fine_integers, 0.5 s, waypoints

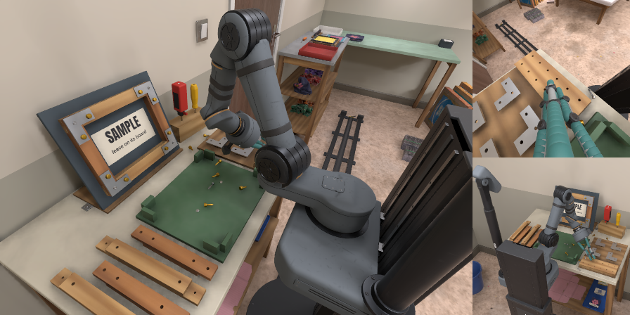R 324 -248 52, -38 -67 -64, -91 15 39, 16. Base. Camera 124 487 582, 32 -72 -62, -89 -46 7
32444,-24784,5237,16178,-16071,2762,1579,0,0,0

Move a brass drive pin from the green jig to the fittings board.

32617,-24245,4437,16178,-16067,2753,1358,-1,-69,-1
